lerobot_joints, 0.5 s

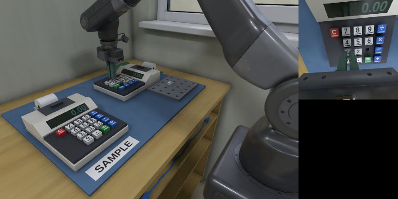R joints -1 55 60 0 65 88, 691 -59 75, -1 0 -100, -100 -5 1, 6. Torso joints 413. Base. Camera 113 409 377, 54 -68 -50, -78 -62 1
{"j1.pos": -0.5, "j2.pos": 55.4, "j3.pos": 60.0, "j4.pos": 0.1, "j5.pos": 64.8, "j6.pos": 87.7, "grip.pos": 5, "t1.pos": 413.5, "forward.pos": 0.0, "left.pos": 0.0, "turn_left.pos": 0.0}

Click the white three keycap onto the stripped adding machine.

{"j1.pos": 5.9, "j2.pos": 46.6, "j3.pos": 71.4, "j4.pos": -0.2, "j5.pos": 62.0, "j6.pos": 49.1, "grip.pos": 27, "t1.pos": 413.6, "forward.pos": 0.1, "left.pos": 0.0, "turn_left.pos": 0.0}
